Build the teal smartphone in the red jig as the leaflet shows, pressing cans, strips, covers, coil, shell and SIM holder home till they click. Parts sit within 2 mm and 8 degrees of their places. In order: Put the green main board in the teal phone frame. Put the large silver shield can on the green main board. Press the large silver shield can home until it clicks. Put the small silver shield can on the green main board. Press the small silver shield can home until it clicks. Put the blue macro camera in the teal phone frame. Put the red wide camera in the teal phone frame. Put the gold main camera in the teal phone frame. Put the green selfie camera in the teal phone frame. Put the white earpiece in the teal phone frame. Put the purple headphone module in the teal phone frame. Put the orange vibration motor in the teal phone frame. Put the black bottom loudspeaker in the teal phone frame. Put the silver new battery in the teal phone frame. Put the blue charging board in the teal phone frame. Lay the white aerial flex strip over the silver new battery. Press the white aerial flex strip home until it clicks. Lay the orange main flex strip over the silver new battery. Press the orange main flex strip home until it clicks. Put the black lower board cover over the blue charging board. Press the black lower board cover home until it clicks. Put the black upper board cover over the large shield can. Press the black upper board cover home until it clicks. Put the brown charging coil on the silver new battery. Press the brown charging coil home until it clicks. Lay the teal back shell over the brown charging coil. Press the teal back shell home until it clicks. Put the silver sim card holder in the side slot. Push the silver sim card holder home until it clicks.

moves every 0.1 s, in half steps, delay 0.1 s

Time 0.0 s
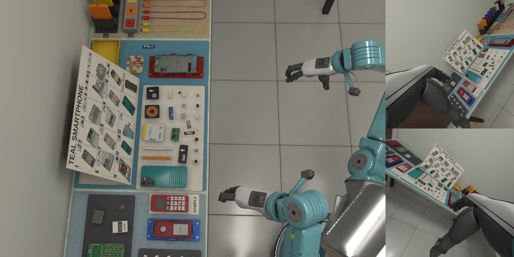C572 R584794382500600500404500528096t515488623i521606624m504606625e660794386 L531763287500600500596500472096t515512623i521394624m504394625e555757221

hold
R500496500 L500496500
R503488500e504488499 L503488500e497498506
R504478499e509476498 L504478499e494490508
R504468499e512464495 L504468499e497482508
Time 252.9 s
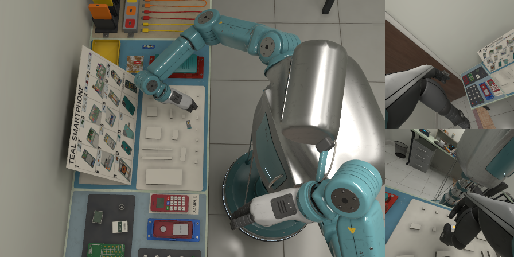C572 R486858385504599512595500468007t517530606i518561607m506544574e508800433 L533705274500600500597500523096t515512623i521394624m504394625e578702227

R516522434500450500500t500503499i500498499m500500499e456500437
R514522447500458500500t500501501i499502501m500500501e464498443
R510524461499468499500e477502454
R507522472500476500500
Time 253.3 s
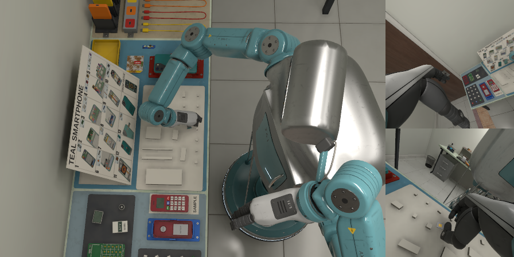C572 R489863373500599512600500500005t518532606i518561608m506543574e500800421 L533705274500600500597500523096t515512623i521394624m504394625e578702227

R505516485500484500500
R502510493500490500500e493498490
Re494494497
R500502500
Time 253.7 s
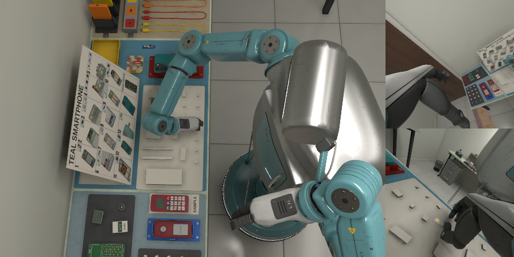C572 R489865370499599513600500509005t518532607i518562608m506543574e498800417 L533705274500600500597500523096t515512623i521394624m504394625e578702227

hold
hold
R500508506
R499518511
R499524511
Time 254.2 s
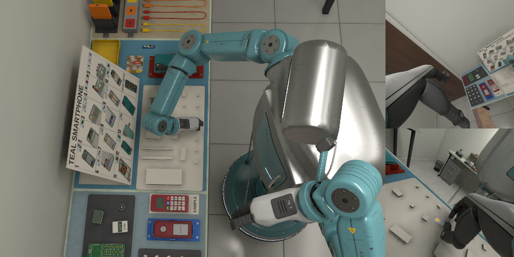C572 R489866371499599513600500509005t518532607i518562608m506543574e499801418 L533705274500600500597500523096t515512623i521394624m504394625e578702227

R500522508499500501500
R501516504
R501508501
R500504500
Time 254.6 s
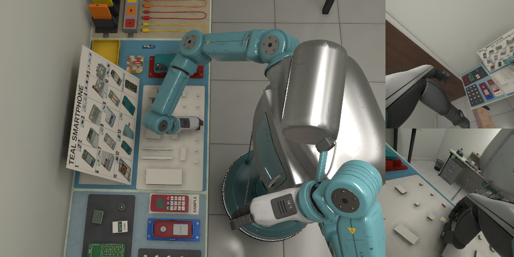C572 R489870373499599512600500509005t518532606i518562608m506543574e500801418 L533705274500600500597500523096t515512623i521394624m504394625e578702227

hold
hold
Rt500505500i501495500
hold
Ri501495500
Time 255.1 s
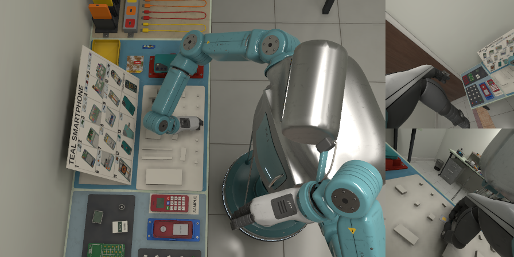C572 R489870373499599512600500509002t518535607i518560608m506543574e500801418 L533705274500600500597500523096t515512623i521394624m504394625e578702227

Rt500499499i500499499
Rt500501498i500497498m500500498
Rt500502498m500500497
R500500500m500500497
R499498499m500500497
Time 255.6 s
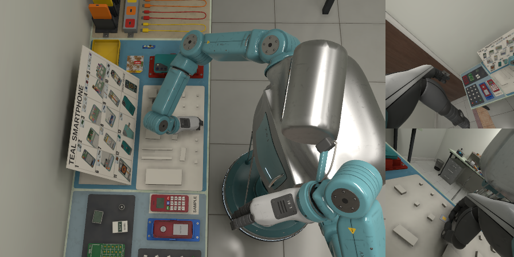C572 R489870373499599512600500509002t518534606i518559607m507544572e500802418 L533705274500600500597500523096t515512623i521394624m504394625e578702227

R499490499m500500497
R500480500
R500476500t501503499i501497499m500500497
R500482500
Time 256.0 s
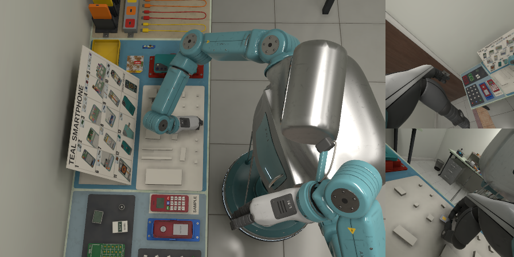C572 R489868373498599512600501509002t518534606i518559607m507544569e499800419 L533705274500600500597500523096t515512623i521394624m504394625e578702227

R500490500m500500497
R500496500
hold
Ri500497499m500501499
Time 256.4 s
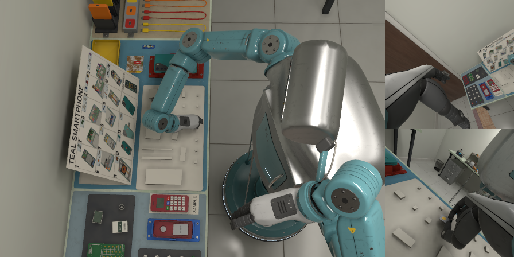C572 R489866373498599512600500509002t518534606i519559608m507544566e499800419 L533705274500600500597500523096t515512623i521394624m504394625e578702227

hold
R500498500499504499500
R499496501499510499500
R500494503500520500500
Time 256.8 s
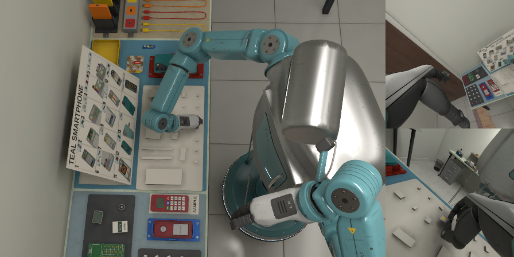C572 R489865373499599512600500507003t518534606i518559608m507545565e499800420 L533705274500600500597500523096t515512623i521394624m504394625e578702227

R498492504500532500500
R498490507500544500500
R497488508500554500500
R497488511500556500500
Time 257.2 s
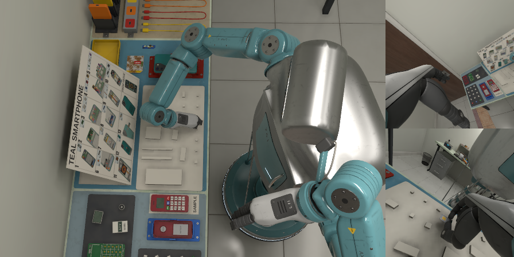C572 R489864374502599512598500480003t518534606i518559608m507545565e502799426 L533705274500600500597500523096t515512623i521394624m504394625e578702227

R495488513500556500500
R495490513500550500500
R495492510500544500500
R497494508500536500500
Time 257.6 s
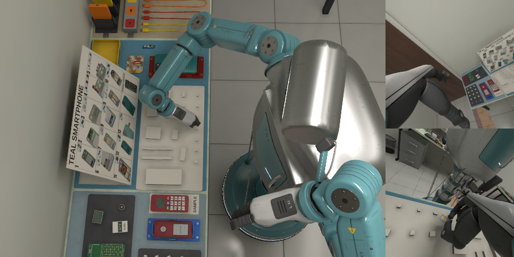C572 R488861376507599510583500444003t518534606i518559608m507545565e507797435 L533705274500600500597500523096t515512623i521394624m504394625e578702227

R498494507500528500500
R500496503500518500500
R499498501
R500500500500502500500
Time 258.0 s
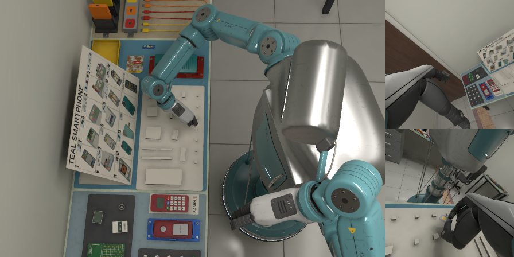C572 R488860377508599509571500430003t518534606i518559608m507545565e510796439 L533705274500600500597500523096t515512623i521394624m504394625e578702227

Re497494503
hold
hold
hold
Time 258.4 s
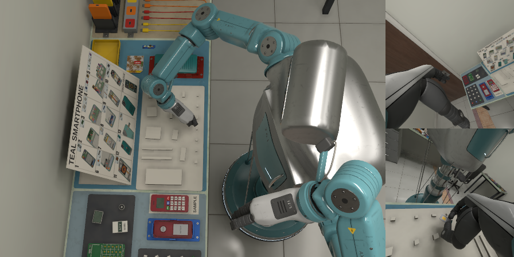C572 R488860377508599509571500429003t518534606i518559608m507545565e509795439 L533705274500600500597500523096t515512623i521394624m504394625e578702227

Re506508497
Re513524494
Re520536490
Re523542487
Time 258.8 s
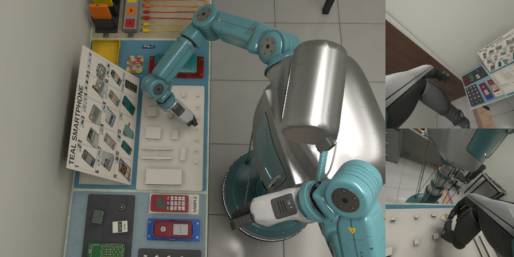C572 R488860377508599509571500429003t518534606i518559608m507545565e512800438 L533705274500600500597500523096t515512623i521394624m504394625e578702227

Re523542484
Re522542480
Re524542476
Re525542471
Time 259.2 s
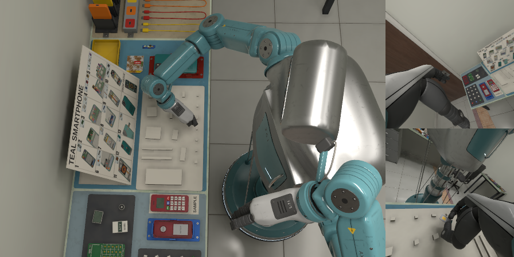C572 R488860377509599508571500429003t518534606i518559608m507545565e517809434 L533705274500600500597500523096t515512623i521394624m504394625e578702227

Re523540471
hold
hold
hold
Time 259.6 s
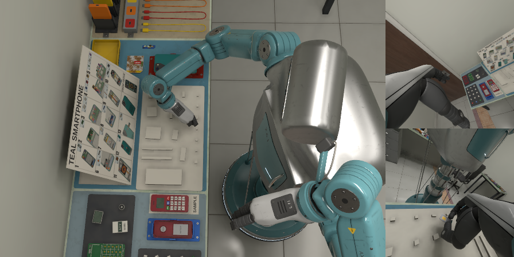C572 R488860377509599508571500429003t518534606i518559608m507545565e520814430 L533705274500600500597500523096t515512623i521394624m504394625e578702227

hold
R497492506500508500500
R495486513500518500500e503480527
R492482527500530500500
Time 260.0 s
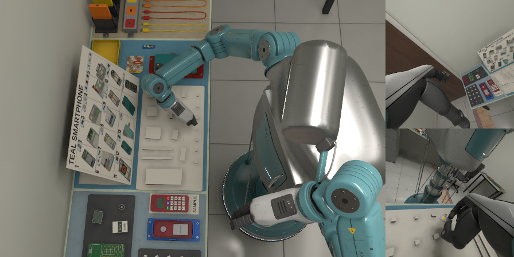C572 R488859378509599508566500425003t518534606i518559608m507545565e520812432 L533705274500600500597500523096t515512623i521394624m504394625e578702227

R487482542500540500500
R482486557500552500500
R477488570500562500500
R477490575500566500500e557476557
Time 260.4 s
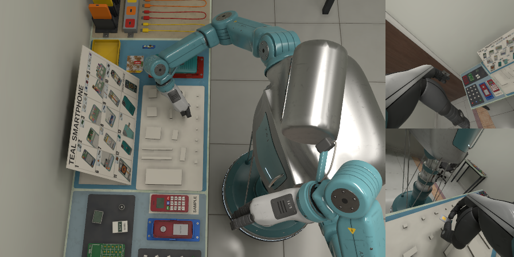C572 R484855390512599504534500406003t518534606i518559608m507545565e528807444 L533705274500600500597500523096t515512623i521394624m504394625e578702227

R477490575500568500500e560478548
R475494574500568500500t500504498e559478541
R475496574501566501500
R477498575501566501500
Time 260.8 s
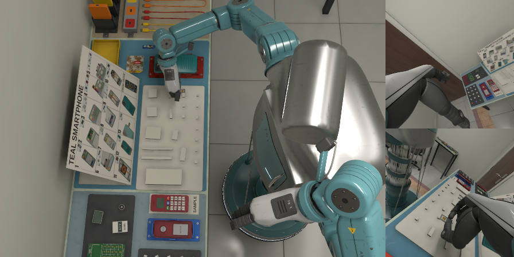C572 R479854406513599498484500401003t518534606i518559608m507545565e540802453 L533705274500600500597500523096t515512623i521394624m504394625e578702227

R477500575500566500500
R477502575500566500500
R478502574500566500500
R478502574501566501500
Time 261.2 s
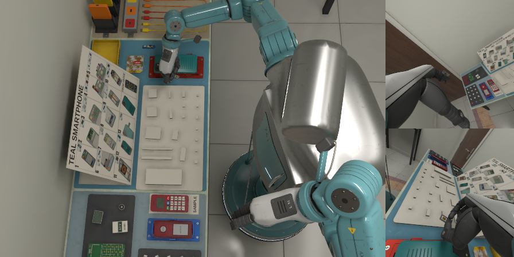C572 R474854422510599492439500421003t518534606i518559608m507545565e551800456 L533705274500600500597500523096t515512623i521394624m504394625e578702227

R477504573501568501500
R477506573500568500500
R478508574500566500500
R478510571501562501500
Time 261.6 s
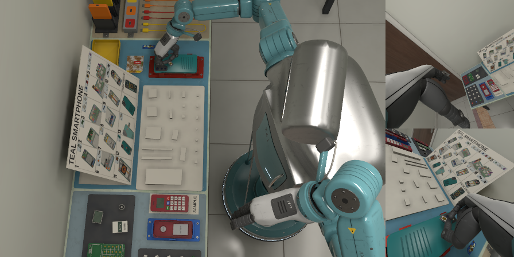C572 R469855438505599487408500460003t518534606i518559608m507545565e559802455 L533705274500600500597500523096t515512623i521394624m504394625e578702227

R480512564501558501500
R483512553500550500500
R485514543500542500500
R490516533501534501500
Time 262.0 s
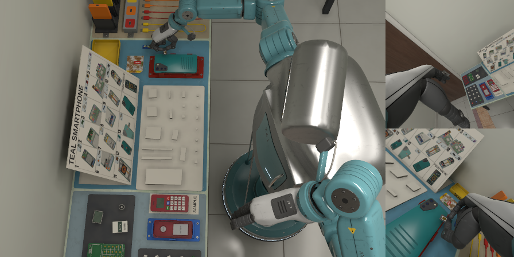C572 R466858450500599486400500497003t518534606i518559608m507545565e561804453 L533705274500600500597500523096t515512623i521394624m504394625e578702227

R493516522501526501500
R495512513500518500500
R498508504500510500500
R500504503
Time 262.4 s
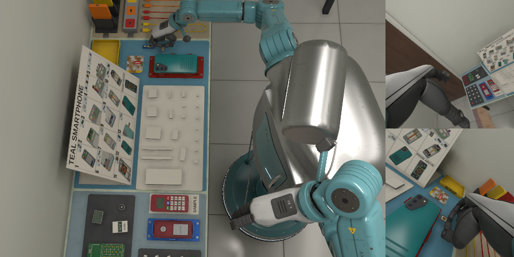C572 R465861454498599486401499511003t518534606i518559608m507545565e561807451 L533705274500600500597500523096t515512623i521394624m504394625e578702227

R500502500
hold
hold
R501508499
R501514499
